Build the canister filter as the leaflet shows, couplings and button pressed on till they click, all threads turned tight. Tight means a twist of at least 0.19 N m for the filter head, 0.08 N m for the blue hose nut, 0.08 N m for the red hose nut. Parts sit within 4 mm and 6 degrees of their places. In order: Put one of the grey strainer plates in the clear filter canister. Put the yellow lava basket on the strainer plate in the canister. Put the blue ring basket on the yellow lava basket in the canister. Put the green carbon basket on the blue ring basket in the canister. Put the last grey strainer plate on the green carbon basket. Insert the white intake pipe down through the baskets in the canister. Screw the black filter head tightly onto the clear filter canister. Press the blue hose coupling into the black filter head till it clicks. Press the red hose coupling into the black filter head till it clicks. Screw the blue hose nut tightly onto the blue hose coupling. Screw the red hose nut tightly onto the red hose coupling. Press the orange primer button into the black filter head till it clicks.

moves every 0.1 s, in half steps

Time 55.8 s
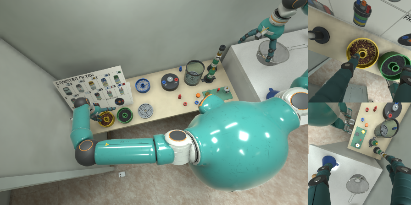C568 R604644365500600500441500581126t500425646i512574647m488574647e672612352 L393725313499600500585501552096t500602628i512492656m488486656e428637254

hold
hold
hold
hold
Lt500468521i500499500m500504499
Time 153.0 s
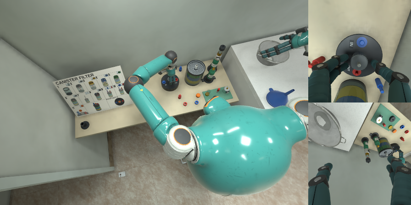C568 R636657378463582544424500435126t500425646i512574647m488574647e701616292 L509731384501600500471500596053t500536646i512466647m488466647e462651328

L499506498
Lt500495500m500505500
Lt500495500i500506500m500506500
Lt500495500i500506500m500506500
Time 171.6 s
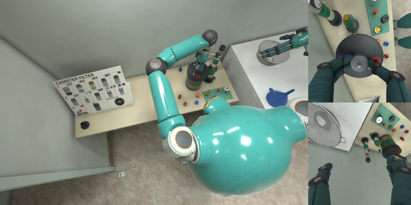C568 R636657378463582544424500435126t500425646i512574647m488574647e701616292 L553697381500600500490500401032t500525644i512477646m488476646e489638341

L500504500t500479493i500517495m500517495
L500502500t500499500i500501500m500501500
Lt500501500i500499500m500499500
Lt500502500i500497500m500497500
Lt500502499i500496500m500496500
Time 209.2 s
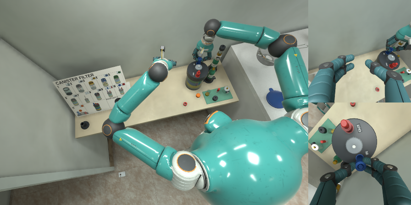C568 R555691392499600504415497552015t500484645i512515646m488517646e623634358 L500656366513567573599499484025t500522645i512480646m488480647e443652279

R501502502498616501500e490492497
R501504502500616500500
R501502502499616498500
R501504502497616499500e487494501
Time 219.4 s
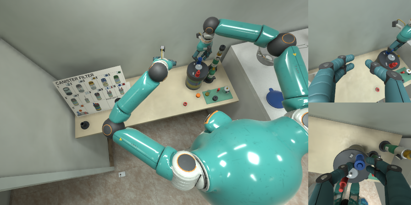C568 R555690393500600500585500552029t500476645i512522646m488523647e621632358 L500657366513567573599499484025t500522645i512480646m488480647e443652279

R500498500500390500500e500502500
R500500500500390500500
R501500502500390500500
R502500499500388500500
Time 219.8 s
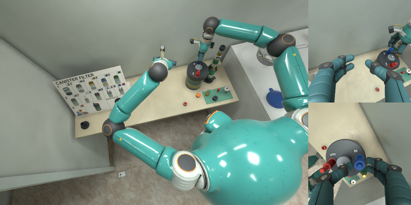C568 R555690393500600500520500598029t500476645i512522646m488523647e621633358 L500656366513567574599499484025t500522645i512480646m488480647e443652279

R500500500500388500500e500500500
R500500500502390499500
R500500500502390499500
R500500500500390500500
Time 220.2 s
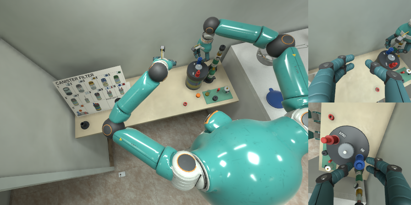C568 R555690393500600501442500581029t500476645i512522646m488523647e621634358 L500657366513567573599499484025t500522645i512480646m488480647e443652279

R500500500500390500500e500502500
R500500500500390500500
R500500500500390500500
R500502500500388500500
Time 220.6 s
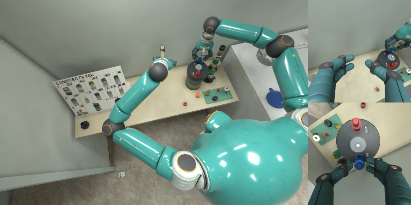C568 R555690393500600500401500513029t500476645i512522646m488523647e621635358 L500657366513567573599499484025t500522645i512480646m488480647e443652279

R501500502502388499500e500500500
R500498500502390499500
R500498500500390500500
R500502500500388500500
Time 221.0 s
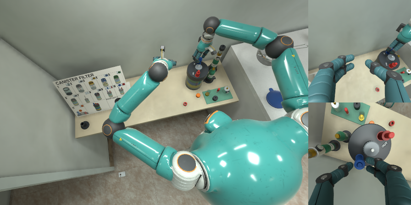C568 R555690393500600500424500436029t500476645i512522646m488523647e621636358 L500656366513567573599499483025t500522645i512480646m488480647e443652279

R500502500502390499500e501500502
R500500500502390499500
R500498500500390500500
R500498500500414500500
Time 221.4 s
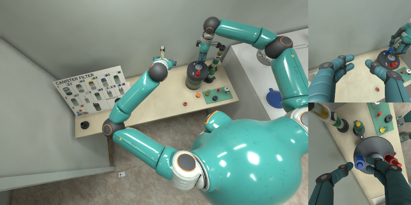C568 R555690393500600500495500400029t500476645i512522646m488523647e621637359 L500657366513567573599499483025t500522645i512480646m488480647e443652279

R500502500500456500500
hold
hold
hold
R502500499t500504500i500496500m500495500
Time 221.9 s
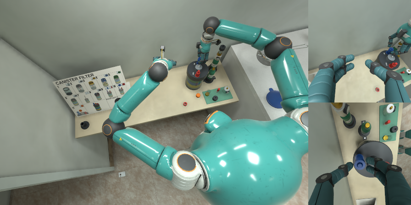C568 R555690393500600500514500401029t500476645i512522646m488523647e621637359 L500657366513567573599499484025t500522645i512480646m488480647e443652279

R502502499
R503502501t500504500m500495500
Rt500504500i500496500m500495500
Rt500499500i500496500m500495500
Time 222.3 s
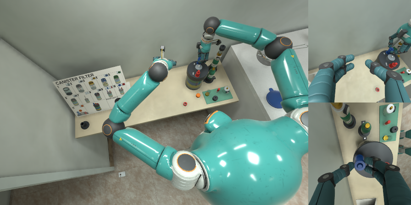C568 R556690393500600500514500401021t500480645i512518646m488518647e622637359 L500657366513567573599499484025t500522645i512480646m488480647e443652279

Rm500499500
Ri500496501
R500502500500508500500i500496500
R500502500500546500500i500495500e500492500
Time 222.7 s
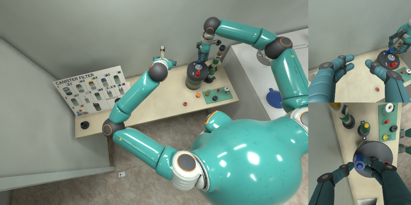C568 R556691393500600500508500400020t500478645i512514647m488517647e622637359 L500657366513567573599499483025t500522645i512480646m488480647e443652279

R500502500500586500500t500505499i500497499m500495499
R500500500500606500500t500512496i500493497m500490497
R498502501500610500500t500518493i500489495m500485494
R499502503500610500500t500515494i500490495e497494499
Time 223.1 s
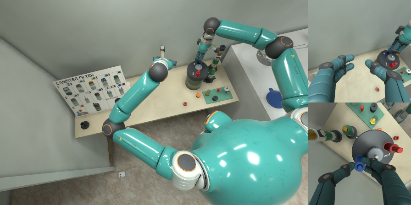C568 R556691393500600500436500423015t500482644i512511646m488516647e622637359 L500657366513567573599499483025t500522645i512480646m488480647e443652279

R499500503500610500500t500516494i500489495m500484494
R501500502500610500500t500518493i500487495m500483494
R501500502498610501500t500520491i500486494m500481492
R501500502500610500500t500521491i500485494m500480492e500492500
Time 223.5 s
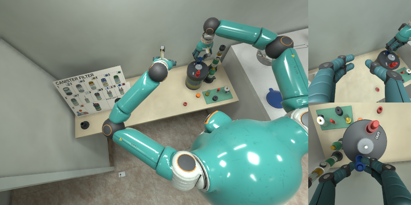C568 R556691392500600500400500494014t500482644i512511645m488516647e622636359 L500657366513567573599499484025t500522645i512480646m488480647e443652279

R501500502500610500500
R501500504500610500500t500520491
R503500503500610500500
R503500501500610500500e501492497
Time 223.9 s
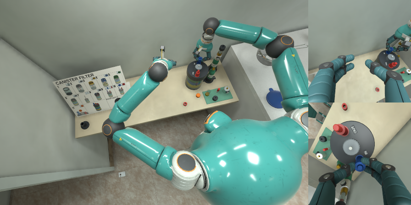C568 R555691393500600500428500569014t500482644i512511646m488516647e622635359 L500657366513567573599499484025t500522645i512480646m488480647e443652279

R503500501500612500500
R503500501498612501500t500518492i500487494m500481492
R502502499498610501500t500520491i500485493m500479491
R502500499500610500500e500490500
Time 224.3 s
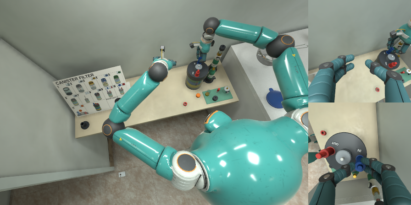C568 R556691393500600500501500600014t500482644i512511646m488516647e622634358 L500657366513567573599499484025t500522645i512480646m488480647e443652279

R502500499500610500500
R501500497498610501500
R501500497498610501500
R501502497498610501500e499490498
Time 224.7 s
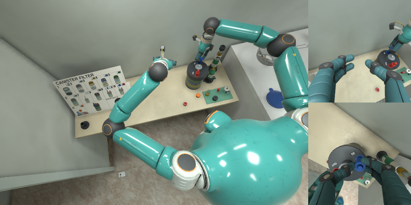C568 R556691393500600500574500567014t500482644i512511646m488516647e622633358 L500657366513567573599499483025t500522645i512480646m488480647e443652279

R500502496498610501500
R500500496497610499500
R499502496497602499500
R499502496500564500500
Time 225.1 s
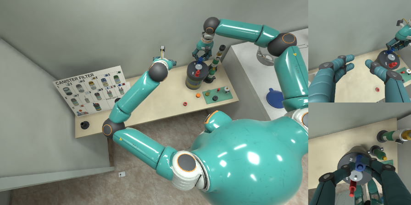C568 R556691393500600500600500498014t500482645i512511645m488516647e621632358 L500657366513567573599499484025t500522645i512480646m488480647e443652279

R499502496500524500500
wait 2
Rt500515494i500489496m500484494
R498500494t500505498i500496498m500494498
Rt500499500i500501500m500501500
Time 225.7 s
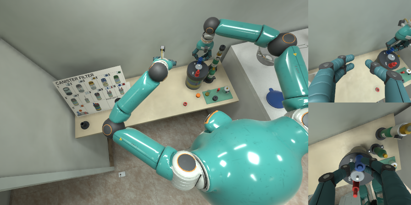C568 R556691393500600500600500493015t500481645i512511646m488517647e621632358 L500657366513567573599499483025t500522645i512480646m488480647e443652279

Rt500498500i500502500m500502500
Rt500497500i500503500m500503500
Rt500496500i500504500m500504500
Rt500495500i500510500m500505500
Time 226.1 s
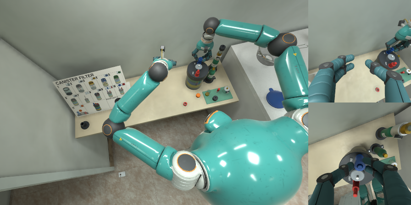C568 R556691393500600500600500493023t500477645i512516646m488520647e621632358 L500657366513567573599499483025t500522645i512480646m488480647e443652279

Rt500497501i500511501
Rt500500501i500510501m500502500
Ri500503501
Rt500501500i500499500
hold
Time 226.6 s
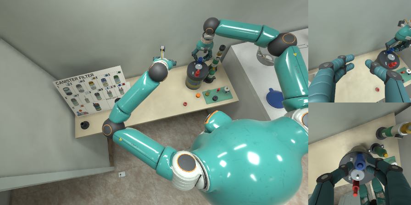C568 R556691393500600500600500493030t500476646i512525647m488523647e621632358 L500656366513567573599499483025t500522645i512480646m488480647e443652279

R500500500500492500500
R500500500500450500500
R500500500500406500500e503500501
R500498500500388500500
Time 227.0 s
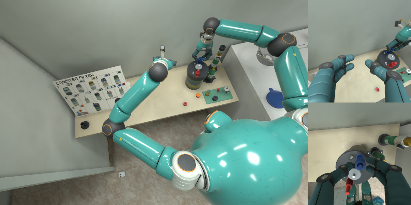C568 R556691393500600500596500529029t500476646i512523647m488523647e622632358 L500657366513567573599499483025t500522645i512480646m488480647e443652279

R502498499500384500500
R502496499500382500500
R502498499500382500500e502502499
R500500500500382500500
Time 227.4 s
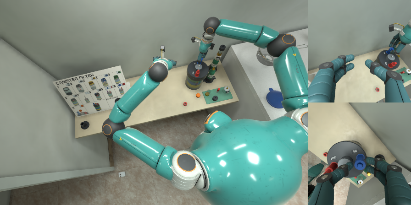C568 R556691393500600500540500592029t500476646i512523647m488523647e622633358 L500656366513567573599499484025t500522645i512480646m488480647e443652279

R498500501500382500500
R500502500500382500500e500504500
R500500500501382502500
R500498500503382501500
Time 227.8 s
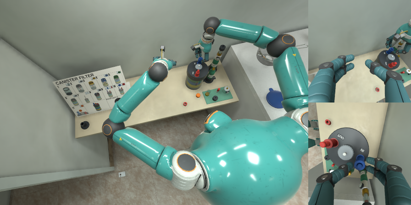C568 R556690393500600500454500589029t500476646i512523647m488523647e622634358 L500656366513567574599499483025t500522645i512480646m488480647e443652279

R500502500502382499500
R500500500500382500500e498500501
R500502500499382498500
R500500500502382499500
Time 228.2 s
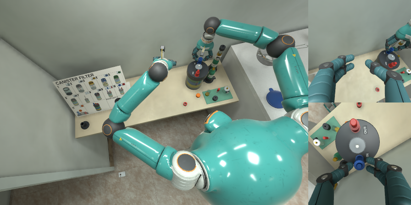C568 R556690393500600500402500522029t500476646i512523647m488523647e622635359 L500657366513567573599499484025t500522645i512480646m488480647e443652279

R500500500500382500500
R500500500500382500500e500500500
R500500500502382499500
R500500500502382499500
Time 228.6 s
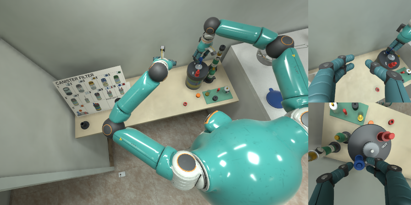C568 R556691393500600500421500439029t500476646i512523647m488523647e622636359 L500657366513567573599499483025t500522645i512480646m488480647e443652279

R500500500500382500500
R500500500500382500500e500500500
R500500500500382500500
R500500500502382499500
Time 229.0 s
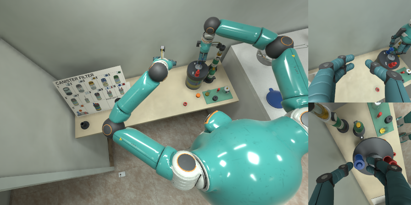C568 R556690393500600500497500400029t500476646i512523647m488523647e622636359 L500657366513567573599499483025t500522645i512480646m488480647e443652279

R500502500502390499500
R500500500500430500500
hold
hold
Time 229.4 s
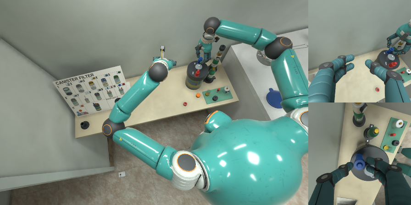C568 R556691393500600500548500412029t500476646i512523647m488523647e622638359 L500657366513567573599499484025t500522645i512480646m488480647e443652279

hold
R501502502t500505500i500495500m500494500
R503502503
R503502503t500505500i500495500
Rt500500499i500495500m500494500
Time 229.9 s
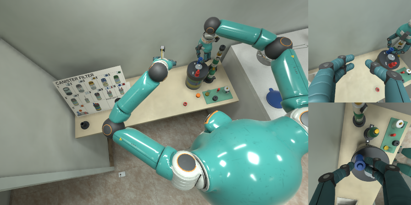C568 R556691393500600500547500412021t500480646i512519647m488518647e622638359 L500657366513567573599499484025t500522645i512480646m488480647e443652279

Ri500495500m500499500
Rt500499500i500495500
Ri500495500
R500500500500506500500t500503499i500497499m500495498
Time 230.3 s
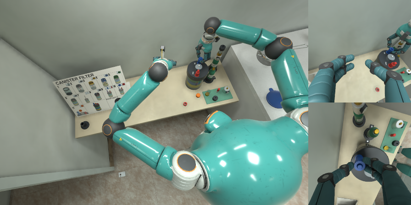C568 R557691393500600500547500412020t500479646i512515647m488518647e622638359 L500657366513567573599499483025t500522645i512480646m488480647e443652279

R500500500500544500500t500512496i500491496m500489496e500492500
R498502501500584500500t500513495i500491496m500488496
R498502501500602500500t500514495i500490496m500488496
R500502500500606500500t500514494i500490495m500487495
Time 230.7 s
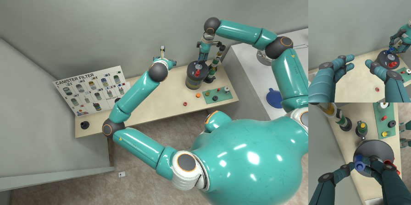C568 R556691393500600500488500401016t500481645i512513646m488516646e622637359 L500656366513567573599499483025t500522645i512480646m488480647e443652279

R500502500500606500500i500490496e500494500
R501500502498606501500
R501500502498606501500
R501500502500608500500
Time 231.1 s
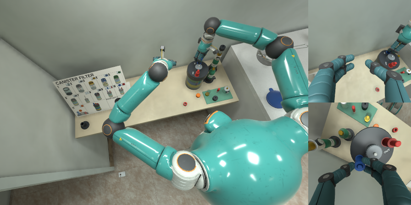C568 R556691393500600500421500439015t500481644i512513646m488516646e622637359 L500657366513567573599499484025t500522645i512480646m488480647e443652279

R500500500500608500500t500515494i500489496m500486495e499492498
R500500500500606500500t500517493i500487495m500484494
R501500502500606500500t500515494i500488496m500485495
R501502502500606500500t500517493i500487495m500484494
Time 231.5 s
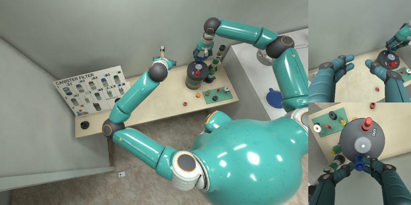C568 R556691393500600500401500513015t500481645i512513646m488515646e622636359 L500657366513567573599499484025t500522645i512480646m488480647e443652279

R503500501500606500500t500519491i500486494m500483493e500494500
R502500499498608501500t500520491i500485494m500482493
R502502499498608501500
R502502499498606501500t500517492i500487494m500484493e498494501
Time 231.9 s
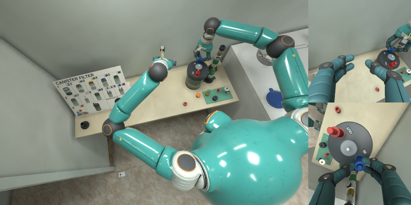C568 R556691393499600500440500580015t500482644i512512646m488515646e622635359 L500657366513567573599499484025t500522645i512480646m488480647e443652279

R502502499499606498500t500519492i500486494m500483493
R502506499499606498500t500520491m500482492
R502512499498606501500
R502518499498604501500e503502501
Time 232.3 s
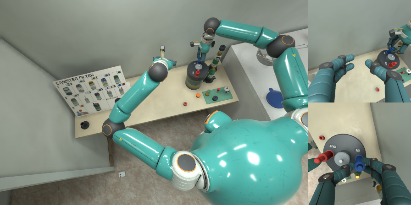C568 R556692393499600500514500599014t500482644i512512645m488515646e622635358 L500656366513567574599499483025t500522645i512480646m488480647e443652279

R502520499497592499500
R502518499497576499500
R504518499497568499500
R505516496499568498500
